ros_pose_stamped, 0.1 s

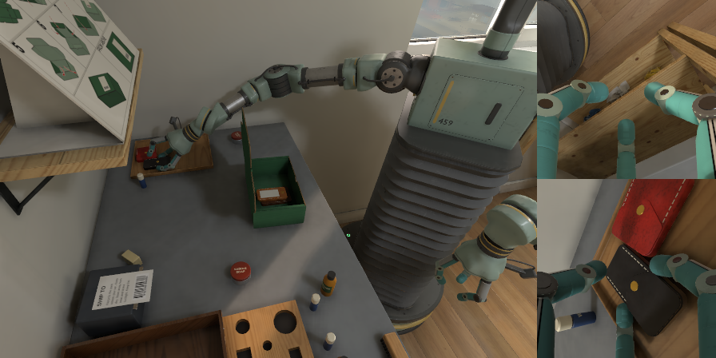R 402 -883 31, 47 -66 -59, -34 48 -81, 50, tips 0 -29 147, 31 15 147, -31 16 147. L 448 81 33, 5 -5 -100, 85 53 2, 39, tips 0 28 147, 24 -14 146, -24 -14 147. Base. Camera 977 -179 696, -67 -31 -67, -44 90 2
right_pose: {position: {x: 0.4018, y: -0.8834, z: 0.0315}, orientation: {x: -0.272, y: 0.849, z: -0.432, w: 0.136}}
right_gripper: {position: 0.0500}
right_thumb: {thumb_x: 0.0000, thumb_y: -0.0295, thumb_z: 0.1466}
right_index: {index_x: 0.0311, index_y: 0.0150, index_z: 0.1473}
right_middle: {middle_x: -0.0313, middle_y: 0.0156, middle_z: 0.1472}
left_pose: {position: {x: 0.4477, y: 0.0808, z: 0.0335}, orientation: {x: 0.483, y: 0.875, z: -0.009, w: 0.035}}
left_gripper: {position: 0.0393}
left_thumb: {thumb_x: 0.0000, thumb_y: 0.0277, thumb_z: 0.1469}
left_index: {index_x: 0.0241, index_y: -0.0138, index_z: 0.1463}
left_middle: {middle_x: -0.0237, middle_y: -0.0140, middle_z: 0.1467}
base: {forward: 0.0000, left: 0.0000, turn_left: 0.000}

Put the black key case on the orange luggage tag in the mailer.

right_pose: {position: {x: 0.4022, y: -0.8827, z: 0.0295}, orientation: {x: -0.273, y: 0.847, z: -0.437, w: 0.134}}
right_gripper: {position: 0.0333}
right_thumb: {thumb_x: 0.0000, thumb_y: -0.0255, thumb_z: 0.1436}
right_index: {index_x: 0.0161, index_y: 0.0090, index_z: 0.1423}
right_middle: {middle_x: -0.0173, middle_y: 0.0106, middle_z: 0.1422}
left_pose: {position: {x: 0.4478, y: 0.0809, z: 0.0333}, orientation: {x: 0.483, y: 0.875, z: -0.009, w: 0.035}}
left_gripper: {position: 0.0399}
left_thumb: {thumb_x: 0.0000, thumb_y: 0.0279, thumb_z: 0.1470}
left_index: {index_x: 0.0244, index_y: -0.0144, index_z: 0.1465}
left_middle: {middle_x: -0.0242, middle_y: -0.0139, middle_z: 0.1468}
base: {forward: -0.0001, left: -0.0001, turn_left: 0.000}
